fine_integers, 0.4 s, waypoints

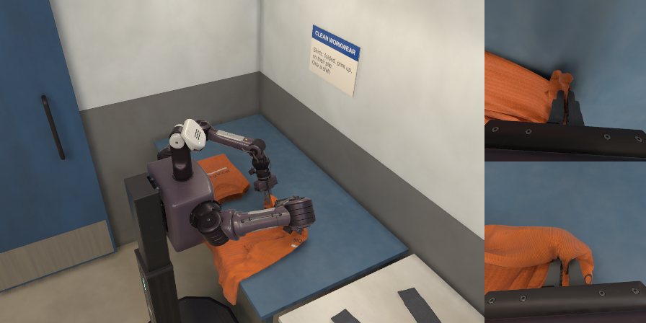R 531 -109 864, 54 20 -82, 34 -94 0, 8. L 523 126 862, 6 -34 -94, 99 17 0, 4. Base. Camera -330 -1205 2237, 38 72 -58, 88 -48 -1
53132,-10861,86393,-28565,-5002,-9033,833,52320,12606,86186,18445,21794,-3273,387,0,0,0

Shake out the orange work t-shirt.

53063,-10843,86465,-28547,-5019,-9073,539,52247,12633,86231,18456,21769,-3267,0,3809,-792,14
